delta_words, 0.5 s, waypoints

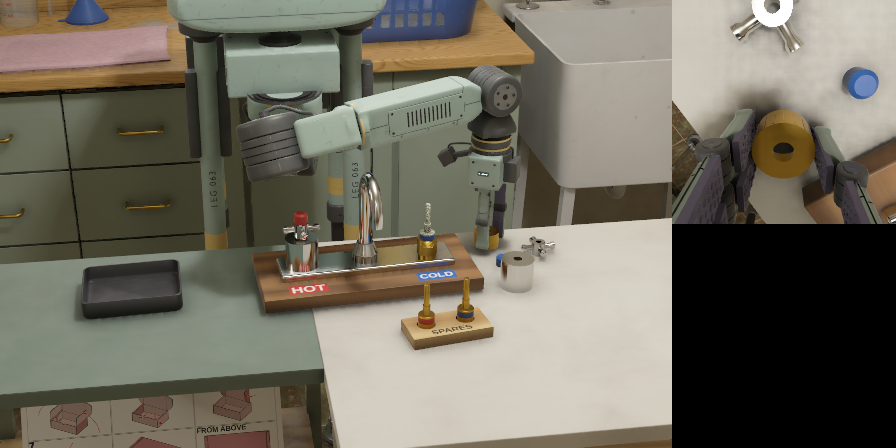R 237 809 1633, 0 100 -1, -37 -1 -93, 39. Camera 838, -1 44 90, 100 2 0

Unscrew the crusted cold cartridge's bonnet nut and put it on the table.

R down 6 tipaway 0 open 13
